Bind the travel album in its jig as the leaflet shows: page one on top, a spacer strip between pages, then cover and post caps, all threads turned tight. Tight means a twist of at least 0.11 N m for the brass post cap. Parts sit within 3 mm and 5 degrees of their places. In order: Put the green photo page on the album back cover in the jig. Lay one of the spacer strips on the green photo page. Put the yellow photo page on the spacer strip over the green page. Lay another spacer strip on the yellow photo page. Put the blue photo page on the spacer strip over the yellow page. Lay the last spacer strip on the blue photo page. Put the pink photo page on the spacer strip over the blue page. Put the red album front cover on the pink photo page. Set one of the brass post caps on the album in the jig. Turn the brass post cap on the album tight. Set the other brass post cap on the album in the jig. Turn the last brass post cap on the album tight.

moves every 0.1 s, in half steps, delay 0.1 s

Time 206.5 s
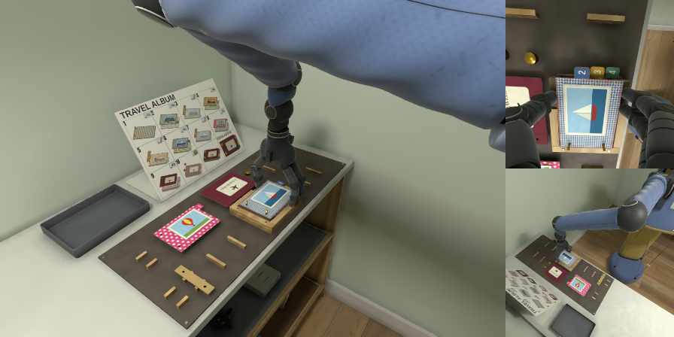C532 R520650457502600499580498440108t500433676i515563678m485564678e476504374

Rt500496500i500504500m500504500
Rt500495500i500506500m500506500
Rt500498500
hold
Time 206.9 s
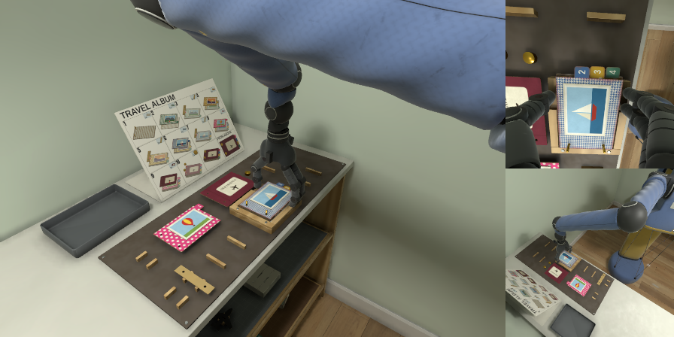C532 R520650457501600499580498440118t500428677i515569678m485569678e476505374

hold
hold
R501474498
R498452493
R485440471
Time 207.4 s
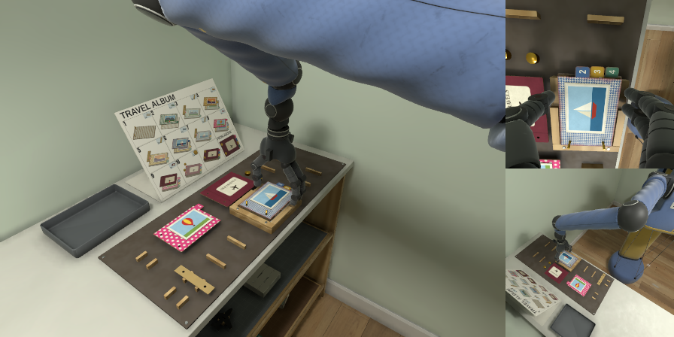C532 R520645456501600499580499440118t500428677i515569678m485570678e475501372

R470444447500502500500e481458457
R456464427498504499500
R447488415498504499500
R446498413
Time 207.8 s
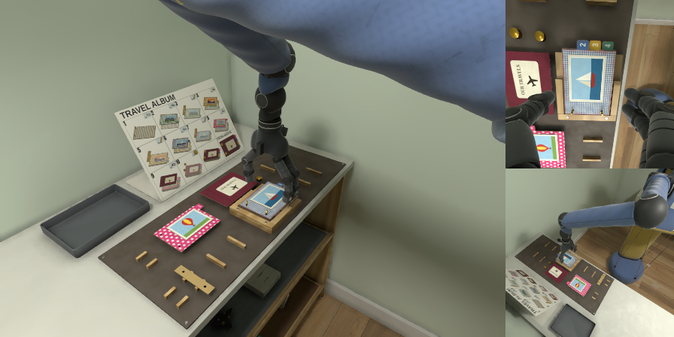C532 R510638442501600499579499438118t500428677i515569678m485570678e468493358

R446498413500502500500
R446498413500504500500e469490425
R447496411498504499500e475486427
R447496411498504499500e474492423
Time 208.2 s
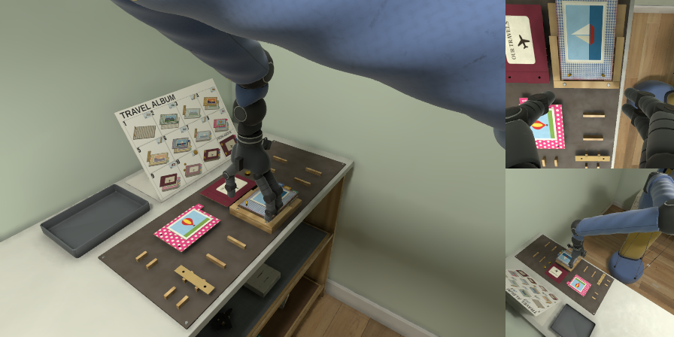C532 R498638423501600499577499436118t500428677i515569678m485570678e461490340

R446496413e477494422
R444496412500504500500e481490421
R445498410e484492420
R446498413498502499500e487492423
